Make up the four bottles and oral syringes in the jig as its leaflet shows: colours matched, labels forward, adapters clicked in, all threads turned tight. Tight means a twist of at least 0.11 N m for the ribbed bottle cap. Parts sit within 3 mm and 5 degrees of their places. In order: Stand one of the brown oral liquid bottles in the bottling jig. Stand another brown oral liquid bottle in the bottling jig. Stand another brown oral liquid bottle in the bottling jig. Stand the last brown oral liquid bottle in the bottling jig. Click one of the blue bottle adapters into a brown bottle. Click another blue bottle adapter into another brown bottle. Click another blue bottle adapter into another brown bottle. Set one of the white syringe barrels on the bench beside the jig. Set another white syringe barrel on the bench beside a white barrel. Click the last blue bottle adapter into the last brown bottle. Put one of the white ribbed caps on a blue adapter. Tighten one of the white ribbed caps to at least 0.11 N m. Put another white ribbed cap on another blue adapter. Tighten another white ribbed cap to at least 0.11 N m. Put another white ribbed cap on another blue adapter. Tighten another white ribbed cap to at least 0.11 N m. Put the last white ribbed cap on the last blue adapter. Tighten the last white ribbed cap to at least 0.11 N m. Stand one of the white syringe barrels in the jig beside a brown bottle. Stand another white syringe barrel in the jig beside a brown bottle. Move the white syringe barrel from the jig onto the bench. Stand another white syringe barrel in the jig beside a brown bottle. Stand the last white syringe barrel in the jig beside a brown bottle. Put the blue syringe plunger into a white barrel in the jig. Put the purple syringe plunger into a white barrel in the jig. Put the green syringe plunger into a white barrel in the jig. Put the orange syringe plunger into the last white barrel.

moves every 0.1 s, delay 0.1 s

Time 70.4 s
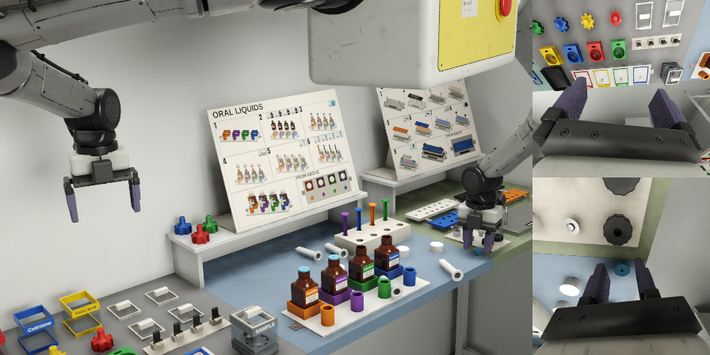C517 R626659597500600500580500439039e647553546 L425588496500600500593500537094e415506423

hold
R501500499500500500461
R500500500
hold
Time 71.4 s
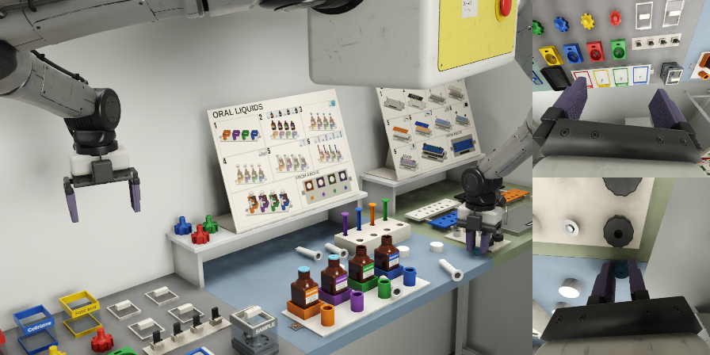C517 R626659597500600500580500439022e647553546 L425588496500600500593500537094e415506423

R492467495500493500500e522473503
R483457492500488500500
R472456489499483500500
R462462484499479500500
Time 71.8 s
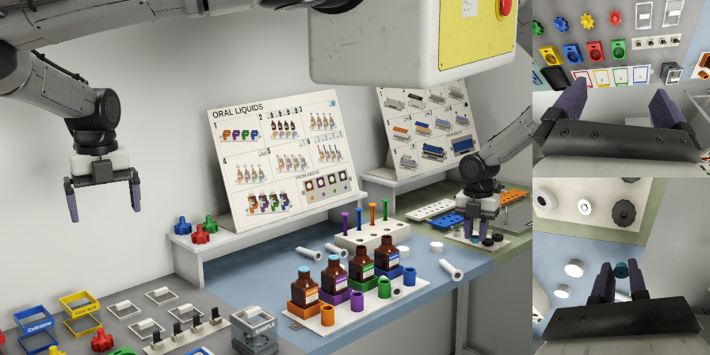C517 R621645595500600501587500450023e656540548 L426588496500600500593500537094e415506423

R456470481500478500500
R450480478500477500500
R447488477499477500500
R446492477499477500500
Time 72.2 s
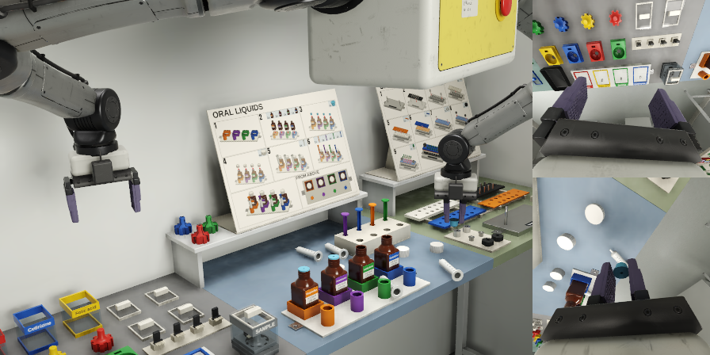C517 R602634586501600500598499481022e655538552 L425588496500600500593500537094e415506423

R447494477500477501500
R447495477500477501500
R447495477499478500500
R446494477499478500500
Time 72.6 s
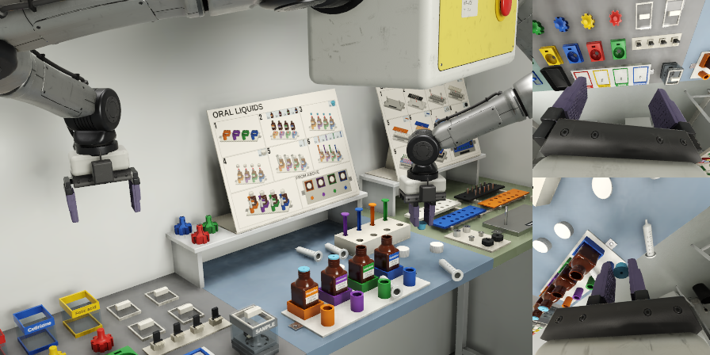C517 R579631575500600500599500515022e646547555 L425588496500600500593500537094e415506423

R447494477500478500500
R448495476500478500500
R449496477500478500500
R459502482500482501500
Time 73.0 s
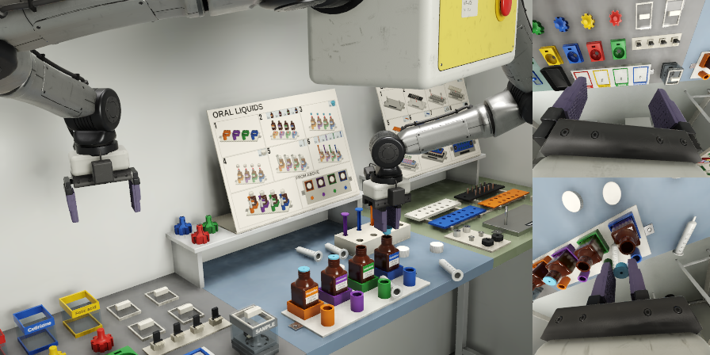C517 R560629566501600500590499543022e636557557 L425588496500600500593500537094e415506423

R472509488500486501500
R486508494
R495503499499498500500
hold
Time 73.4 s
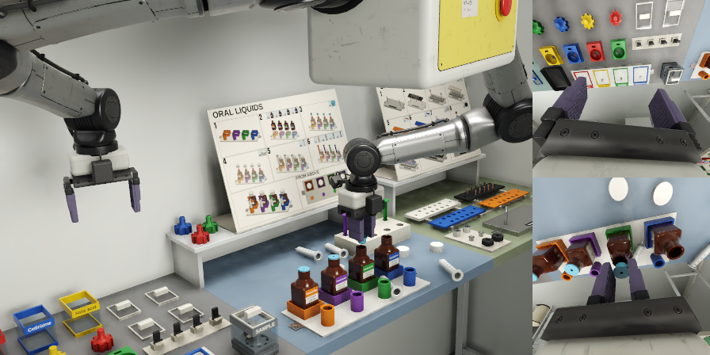C517 R546631560500600500579500561022e625564556 L425588496500600500593500537094e415506423

R501500500500500500500
hold
hold
R500503500
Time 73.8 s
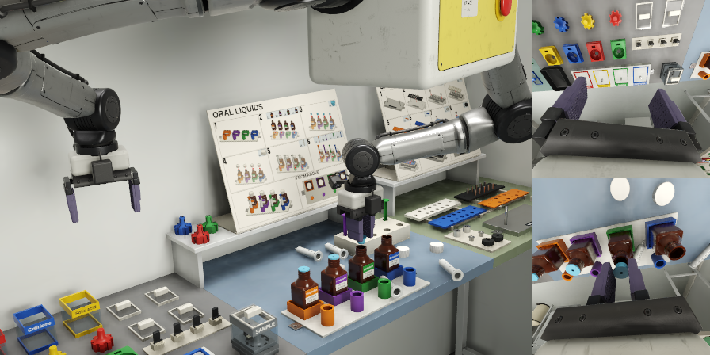C517 R546631560500600500579500561022e625564556 L425588496500600500593500537094e415506423

R500507500
R500508500
R500507500
hold
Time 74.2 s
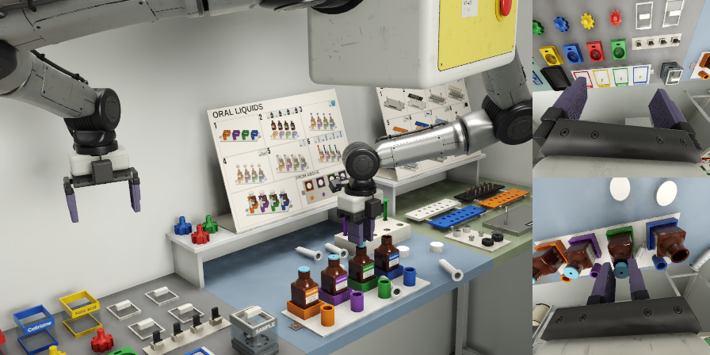C517 R546634560500600500579500561022e625565556 L425588496500600500593500537094e415506423

R501502500
hold
hold
R501506500
R501510500
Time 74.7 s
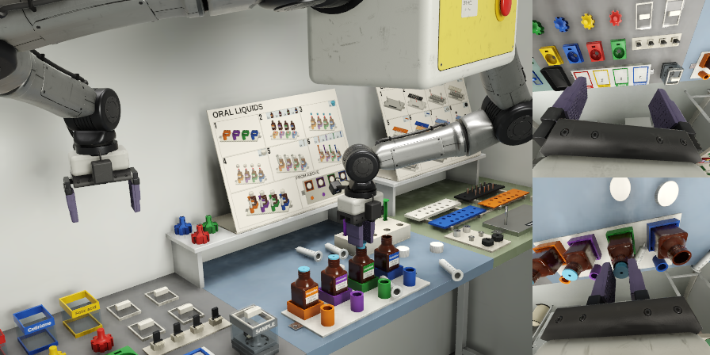C517 R546634560500600500579500561022e625565555 L425588496500600500593500537094e415506423

R500513500
R501514500
R501513500
R501510500
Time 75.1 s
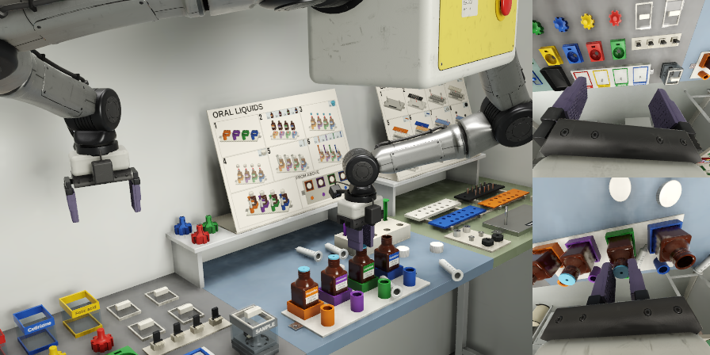C517 R546637560500600500579500561022e624566555 L425588496500600500593500537094e415506423

R501506500
R501502500
R501501500
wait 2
R500501500500500500514
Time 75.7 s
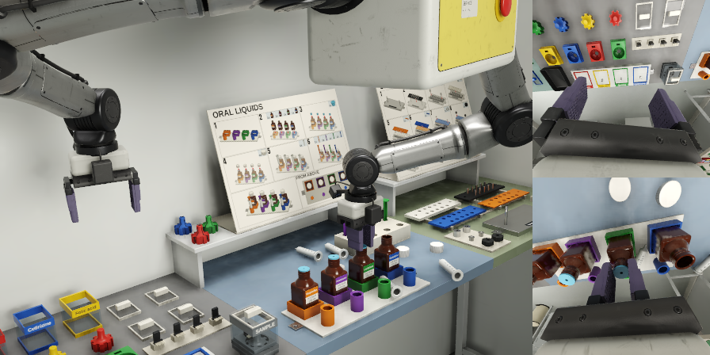C517 R547637560500600500579500561022e624566555 L425588496500600500593500537094e415506423

hold
hold
hold
hold
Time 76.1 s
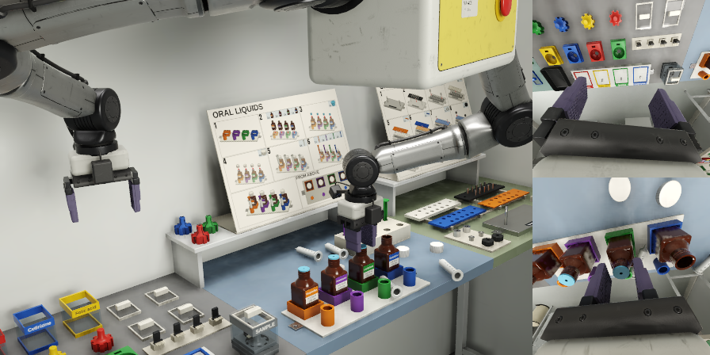C517 R547637560500600500579500561036e624566555 L425588496500600500593500537094e415506423

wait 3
R499491508500492500481
R498484518500482500500
R495489535499468501500
R493499547498457501500
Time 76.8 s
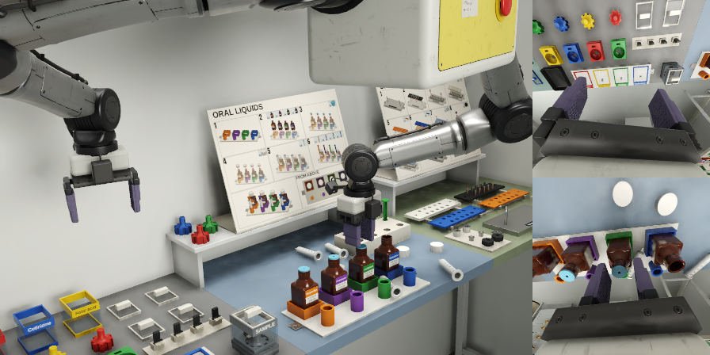C517 R546633565500600500567500574036e623561563 L425588496500600500593500537094e415506423

R493504556498452501500
R493506557497450501500
R494513553497451501500
R494521546498455500500
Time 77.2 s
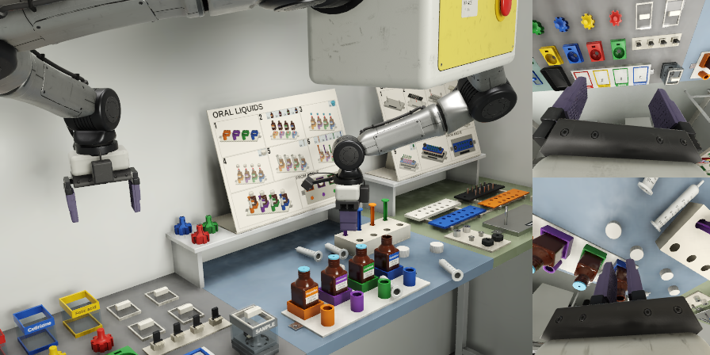C517 R542635588500600495502505600017e613554578 L425588496500600500593500537094e415506423

R496526531499465500500
R497525517499476500500
R500516506500488500500
R500506502500496500500
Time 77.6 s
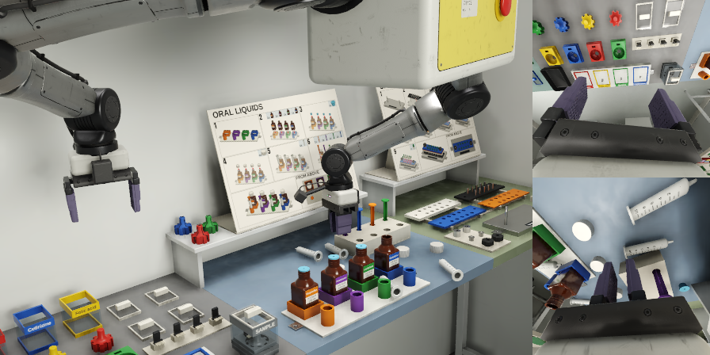C517 R540645600503600493458507591017e604556580 L425588496500600500593500537094e415506423

hold
hold
R500511499
R500521499
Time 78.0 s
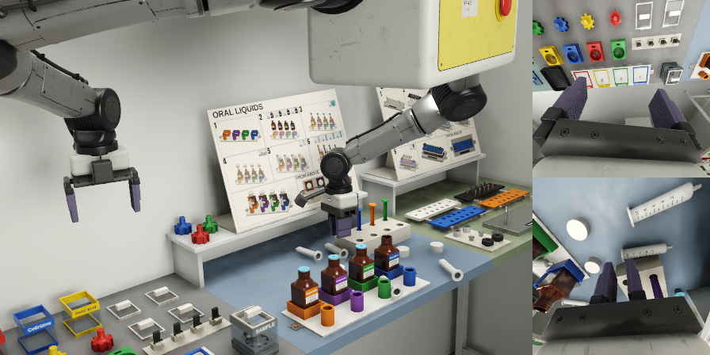C517 R540646600503600494457507590017e603557579 L425588496500600500593500537094e415506423

R500525498
R500522499
R500513500
hold
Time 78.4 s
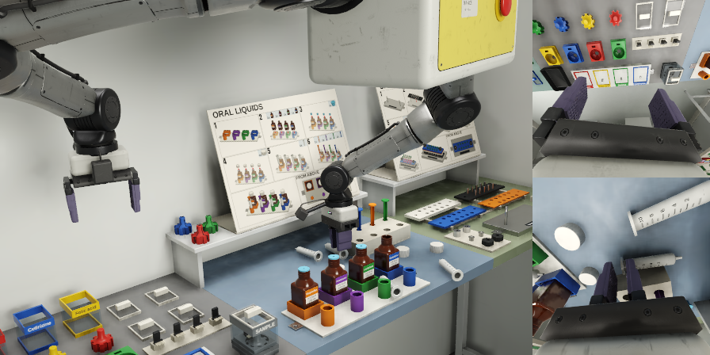C517 R540656600503600493457507590017e598561576 L425588496500600500593500537094e415506423

hold
R501500500501500500483
R500500500
R500500500
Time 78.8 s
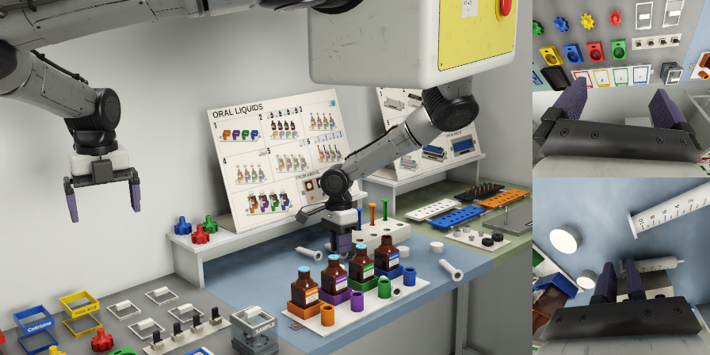C517 R540656600503600494457507590017e599561576 L425588496500600500593500537094e415506423

hold
hold
hold
hold
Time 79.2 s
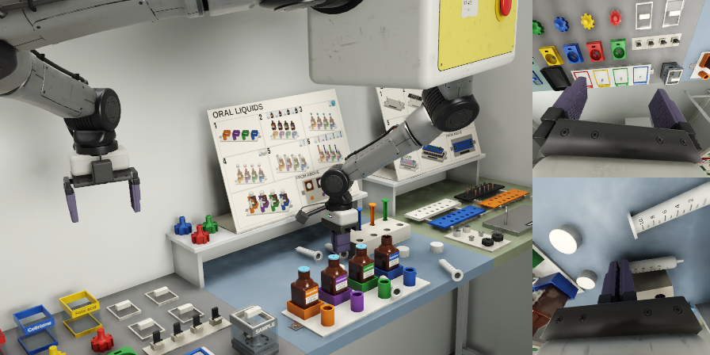C517 R540656600503600494457506590002e599561576 L425588496500600500593500537094e415506423

hold
R500485500
R500471497499501500500
R499472484499507500500
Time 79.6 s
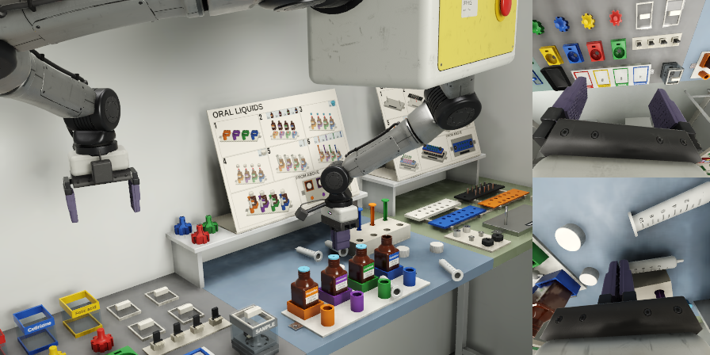C517 R540650599503600494458507590002e602558578 L425588496500600500593500537094e415506423

R494482466499515500500
R478494456499525500500
R461501458500534500500
R452504460500537500500
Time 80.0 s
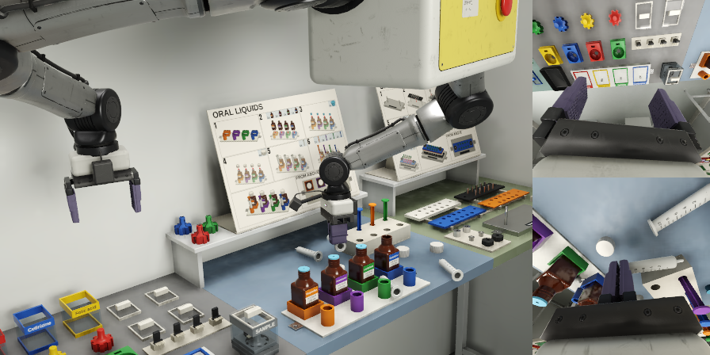C517 R535646586501600493484507598002e605559576 L426588496500600500593500537094e415506423

R452505460500538500500
R453505461500538500500
R453504461500538500500
R453504461500538500500
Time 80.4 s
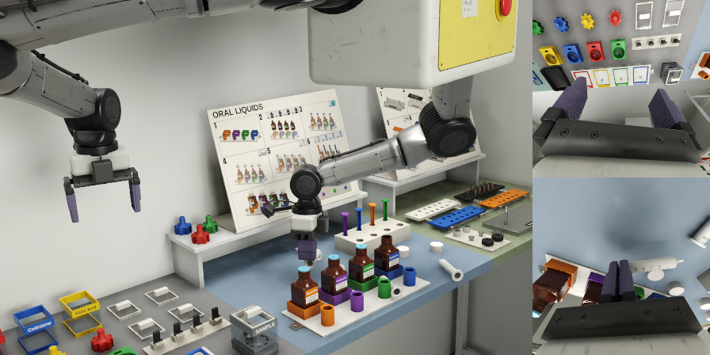C517 R512648566497600494545507589002e590574559 L425588496500600500593500537094e415506423

R456506463500536500500
R466510471500528500500
R478513481500519500500
R490510491500509500500
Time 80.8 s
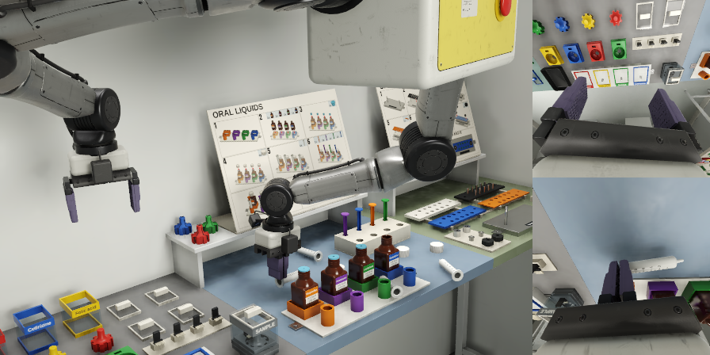C517 R497652553495600495578507563002e577580545 L425588496500600500593500537094e415506423

hold
R500500501500500501500
hold
hold
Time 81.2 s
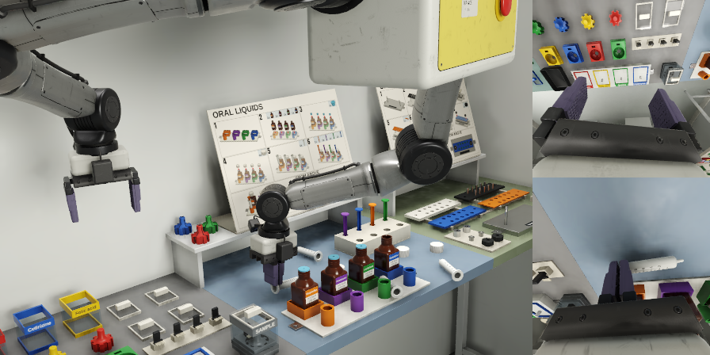C517 R497653552494600495579507561002e576580544 L425588496500600500593500537094e415506423

R500505501
R500509501
R500509500
R499506500
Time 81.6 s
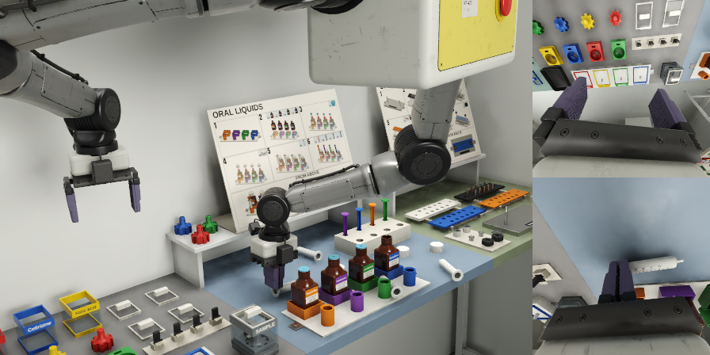C517 R497656553494600495579507561002e575580543 L425588496500600500593500537094e415506423

R500503500
hold
hold
R500500500500500500515
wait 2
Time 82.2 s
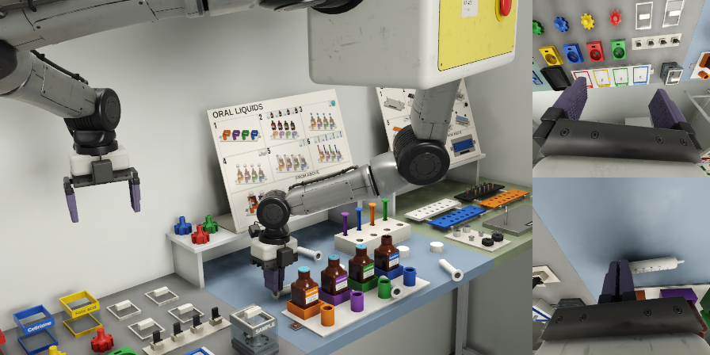C517 R497656553494600495579507561002e574580543 L425588496500600500593500537094e415506423

hold
hold
hold
hold
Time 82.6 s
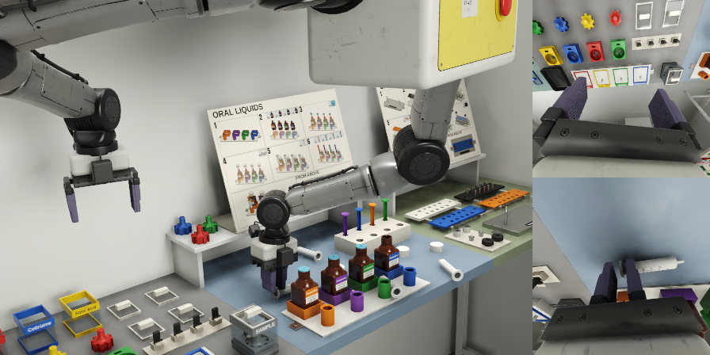C517 R497656553494600495579507561017e574580543 L425588496500600500593500537094e415506423

hold
R502485503500500499525
R506473508
R516478524501500499500
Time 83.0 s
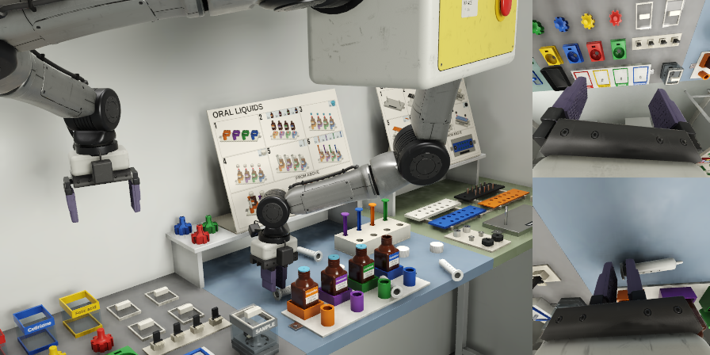C517 R497652553495600495579507561017e577580545 L425588496500600500593500537094e415506423

R526490538501500499500e522492524
R531495546501500498500
R531496548501500498500
R530498546501500498500
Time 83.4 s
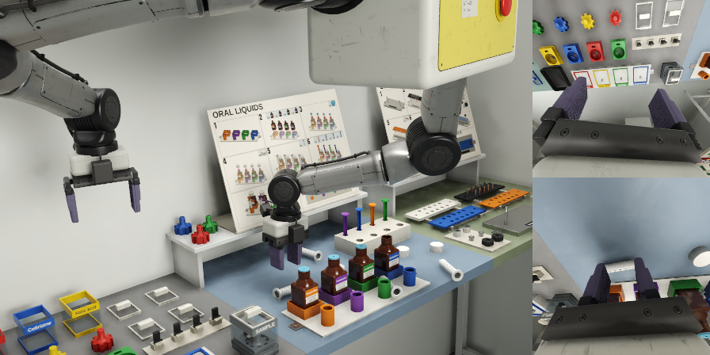C517 R507647570497600497579504561042e586576555 L425588496500600500593500537094e415506423

R531498546
R531498547502501499500
R530499545502501498500
R523505535
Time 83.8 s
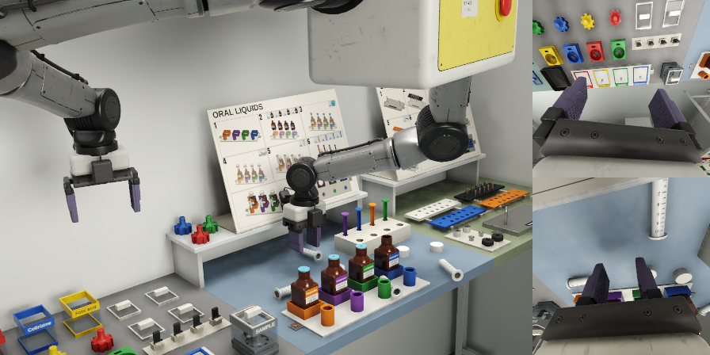C517 R520646590499600499580502560042e592571563 L425588496500600500593500537094e415506423

R516510525
R508508512
R503503503501500499500
hold
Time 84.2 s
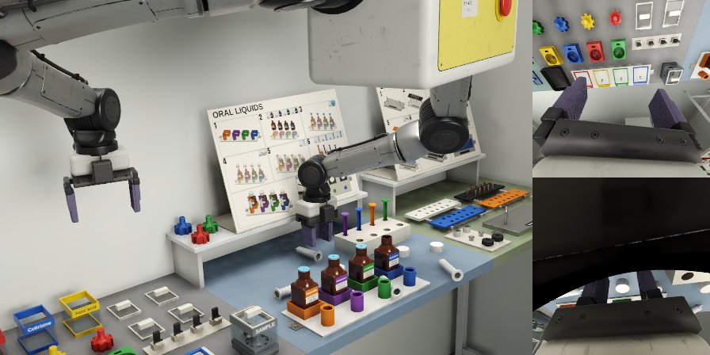C517 R526649599500600499580501560042e592570565 L425588496500600500593500537094e415506423

hold
R500511499
R500522499
R499525498
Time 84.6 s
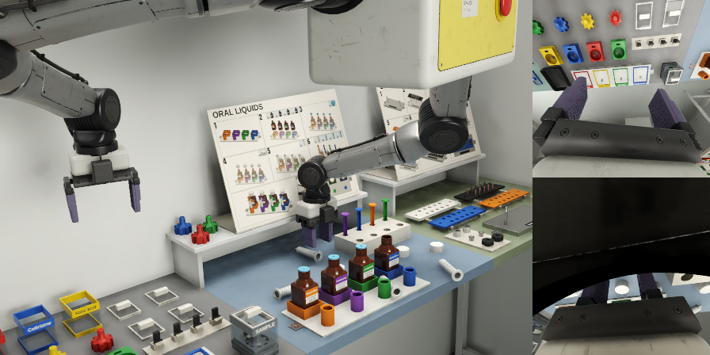C517 R526651599500600500580499560042e591571565 L425588496500600500593500537094e415506423

R499522500500499501500
R500513501
R500504500500500500500
hold
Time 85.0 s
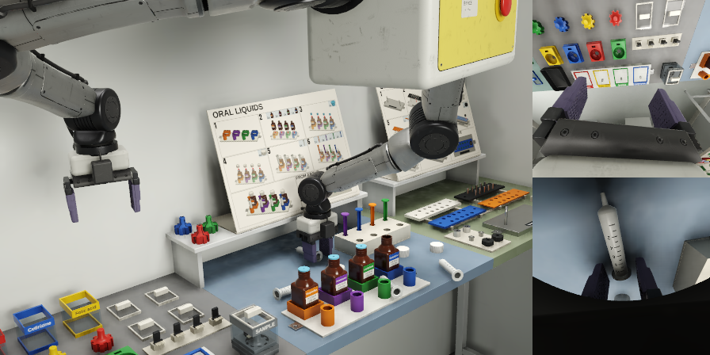C517 R525660599500600500579500561042e586572563 L425588496500600500593500537094e415506423

R500500500500500500460
R501500500500500500460
R501500500500500500460
R500500500500500500461
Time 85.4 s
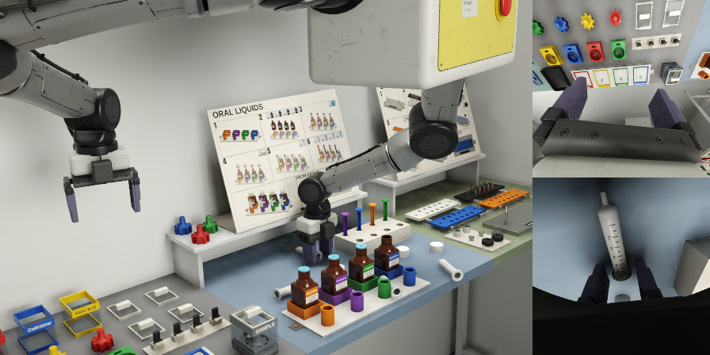C517 R525660599500600500579500561034e586572563 L425588496500600500593500537094e415506423

hold
hold
hold
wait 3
R494489495500508500500
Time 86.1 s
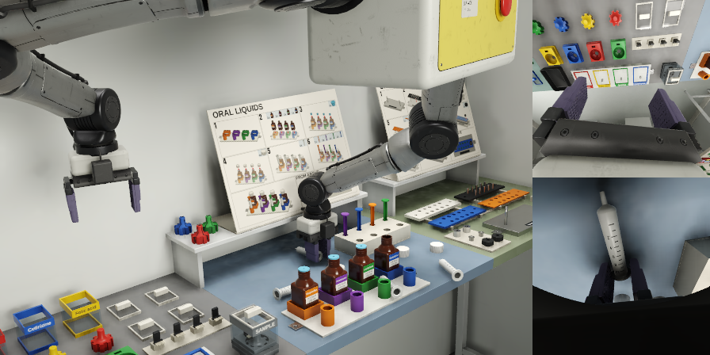C517 R525660599500600500579500561027e586572563 L425588496500600500593500537094e415506423

R487480489500518500500
R476484480500529500500
R466494472500538500500
R460499468500541500500
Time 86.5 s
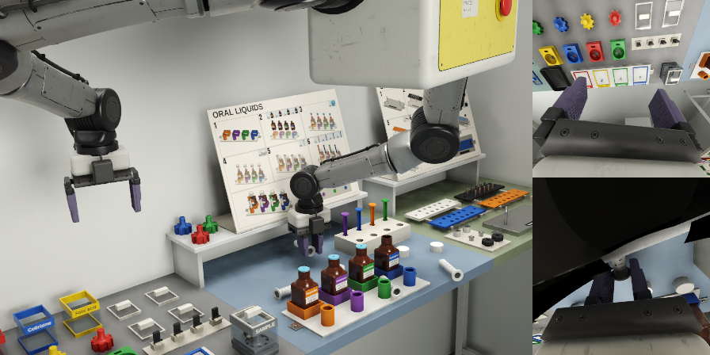C517 R516654591500600500597500525027e583576557 L425588496500600500593500537094e415506423

R461499468500542500500
R462498469500542500500e468509473
R462499468500542500500
R461498469500541500500
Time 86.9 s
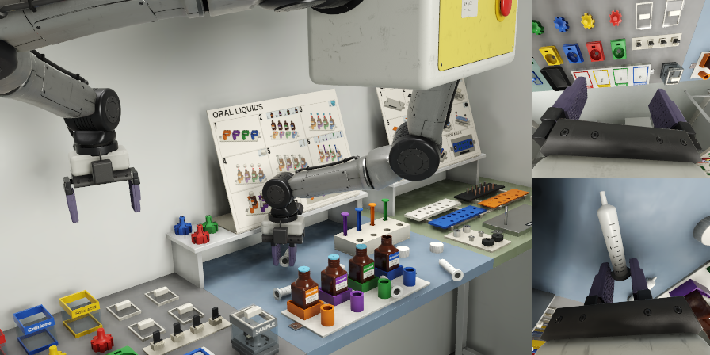C517 R500654577500600500593500464027e569580544 L425588496500600500593500537094e415506423

R462499470500540500500
R470505476500534500500
R480511484500526500500
R491509492500515500500
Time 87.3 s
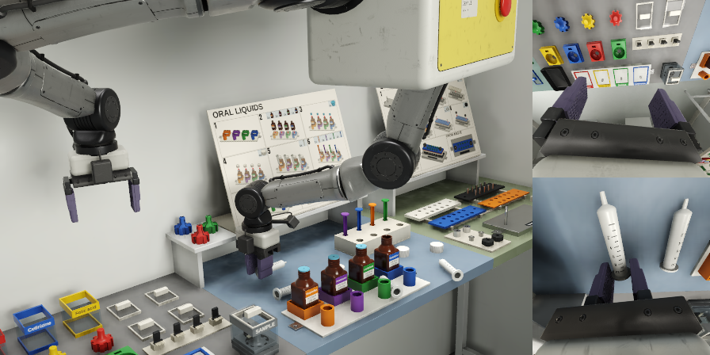C517 R487656566500600500565500424027e556579533 L425588496500600500593500537094e415506423

hold
hold
hold
R500505500
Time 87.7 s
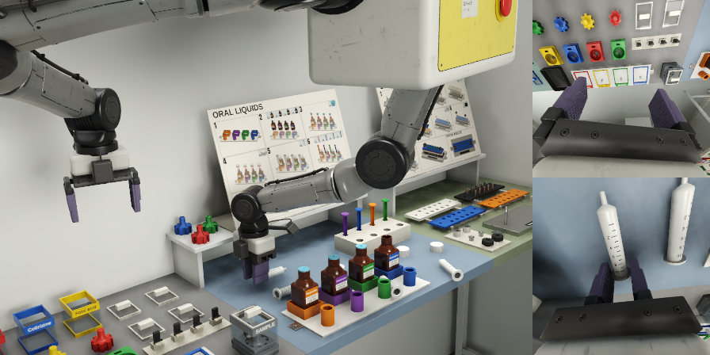C517 R487656565500600500561500421027e555579533 L425588496500600500593500537094e415506423

R501509501
R500508501
R500505500
R500503499
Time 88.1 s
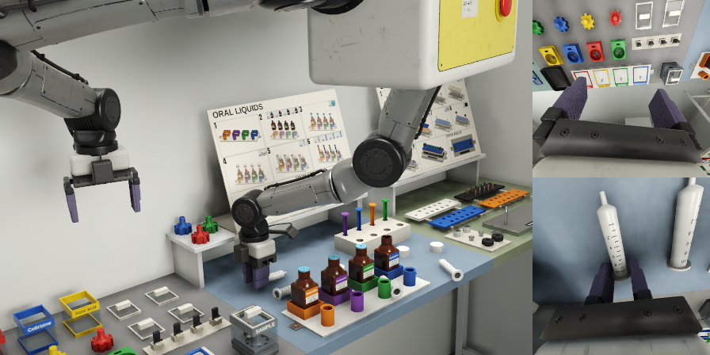C517 R487659565500600500561500421027e553578533 L425588496500600500593500537094e415506423

hold
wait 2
R500500500500500500513
hold
hold
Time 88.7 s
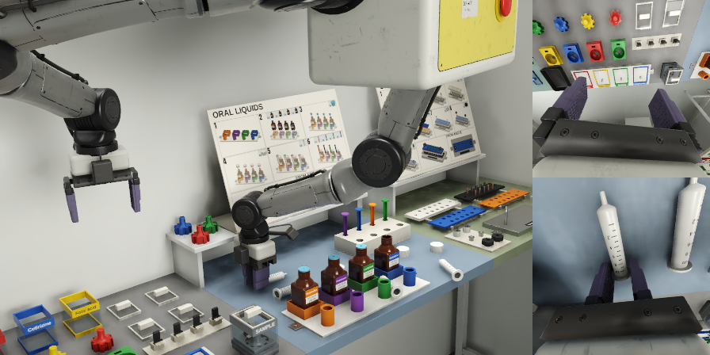C517 R487660565500600500561500421027e553578533 L425588496500600500593500537094e415506423

hold
hold
hold
hold
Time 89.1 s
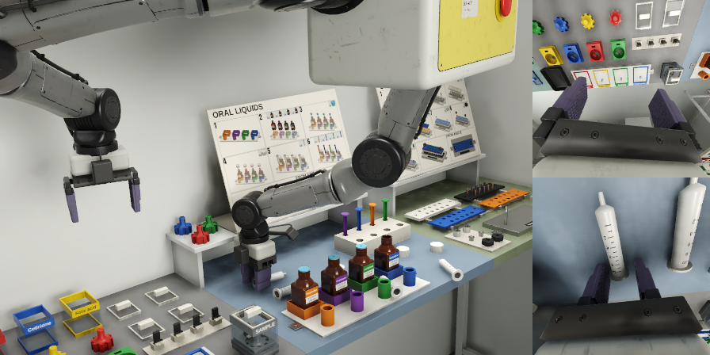C517 R487660565500600500561500421040e553578533 L425588496500600500593500537094e415506423

hold
hold
R504486496500500500460
R510474491500499500500
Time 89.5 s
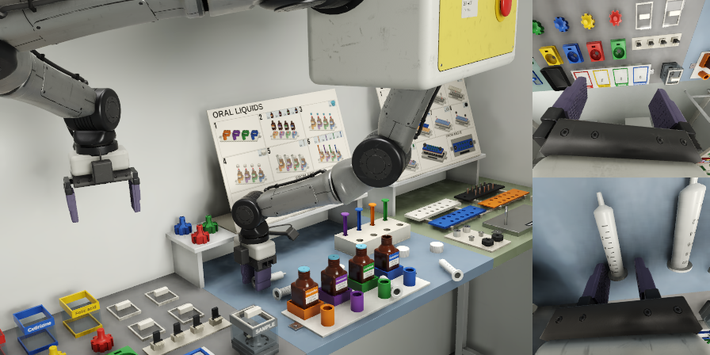C517 R487659565500600500561500421040e555579532 L425588496500600500593500537094e415506423

R527477488500495500500e541512489
R542485492500490500500
R551492509500484500500
R551496526500480500500
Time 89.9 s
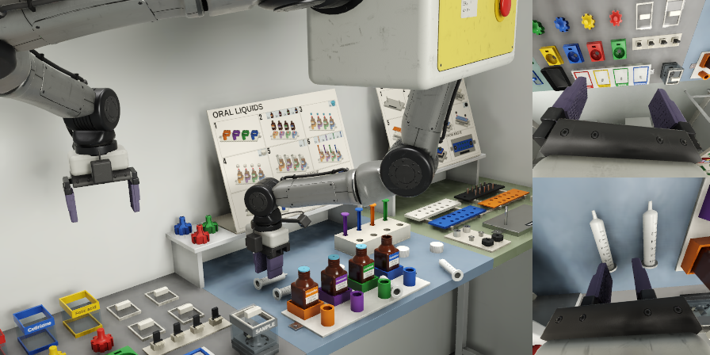C517 R500650562500600500569500427024e574583530 L425588496500600500593500537094e415506423

R550497536500479500500
R550498537500479500500
R550498535500478500500e543489531
R549497536500478500500
